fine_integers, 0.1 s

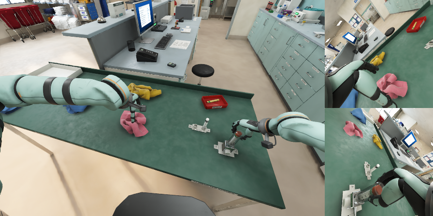R 417 -317 158, 0 0 -100, 86 50 0, 28, tips 13 19 104, 18 60 105, 4 59 105. L 429 143 267, 0 0 -100, -100 0 0, 81, tips 13 10 103, 18 -89 104, 3 -89 105. Base. Camera 98 5 641, 69 5 -72, 7 -100 0
41706,-31711,15802,-15665,-27203,23,2757,1313,1942,10445,1801,5983,10545,353,5935,10495,42892,14317,26672,-22179,22185,25,8060,1276,1031,10332,1780,-8901,10427,344,-8950,10526,0,0,0

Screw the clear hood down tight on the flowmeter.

41702,-31675,15737,-20094,-24003,97,1174,1413,3842,9845,1701,4683,10145,353,5235,10295,42945,14295,26647,-22189,22192,25,8060,1276,1031,10332,1780,-8900,10427,344,-8949,10526,9,1,0
